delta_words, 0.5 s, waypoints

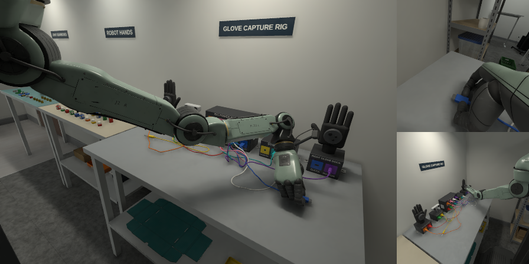R 336 461 509, 37 91 -21, -49 0 -87, 3, tips 23 39 127, 25 70 130, 8 52 78, -14 50 69. Base. Camera 467, 0 40 92, 100 -1 0

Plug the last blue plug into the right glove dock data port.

R right 7 up 31 away 17 ccw 19 close 3t502514494i503486493m500502497r500502498 B500500500
